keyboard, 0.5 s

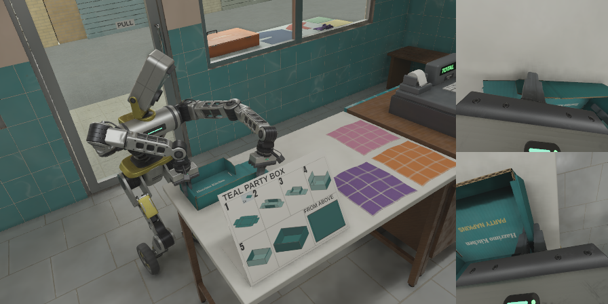R -254 853 1057, 0 100 0, -85 0 -52, 8. L 45 855 1110, -22 97 -13, -83 -26 -49, 0. Base. Camera 1732, -6 54 84, 99 10 0

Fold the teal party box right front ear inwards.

R> x2 L> a13 w21
